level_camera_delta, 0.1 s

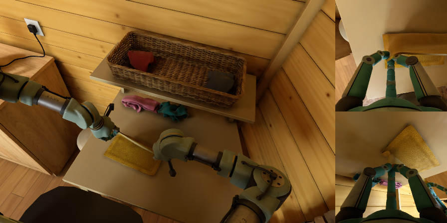R 27 768 376, -12 94 33, -97 -18 16, 0, tips 0 -7 147, 4 8 148, -5 4 148. L -192 776 464, 20 94 27, 97 -23 8, 0, tips 0 6 147, 8 -6 147, -4 -3 147. Base. Camera 874, 6 79 61, 100 -7 0

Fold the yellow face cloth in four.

R493514486507496502557t500535472i461472454m541475453 L491514490505500496556t500464471i460524456m540524454 B500500500
